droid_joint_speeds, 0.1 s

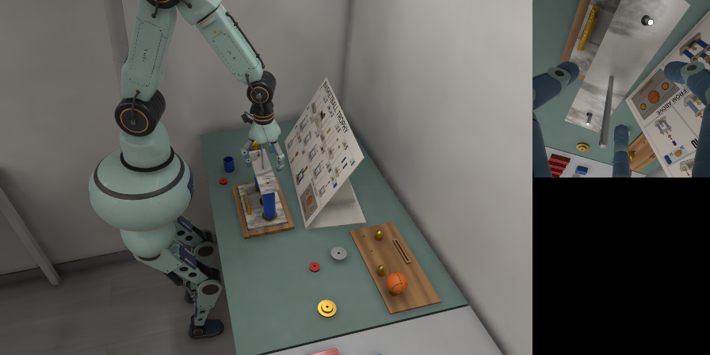R joints 18 10 131 4 31 -21, 323 -111 210, 1 0 -100, 100 -1 1, 93, tips 0 -54 147, 47 27 146, -47 27 146. Torso joints 291. Base. Camera 134 -1077 1010, 14 73 -66, 97 -23 -4

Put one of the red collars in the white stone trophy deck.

[0.01, -0.48, -0.03, -0.04, 0.51, 0.04, 0.36, 0.000, 0.025, 0.000, -0.036, -0.018, -0.001, 0.036, -0.022, -0.002, 0.000, 0.000, 0.000, 0.00]
